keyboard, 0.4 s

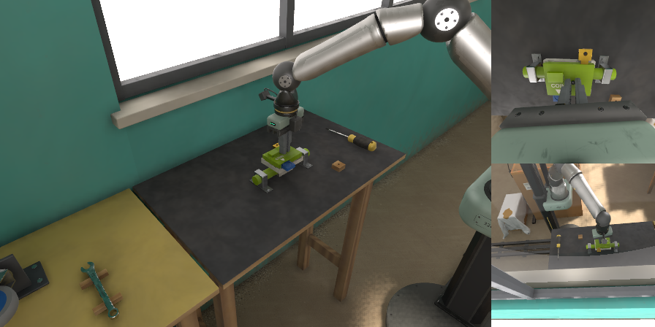R 98 563 858, 0 100 -1, 69 0 73, 8. Camera 1513, -2 58 81, 100 3 0

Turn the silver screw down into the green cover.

> d1 f1 e49 x8
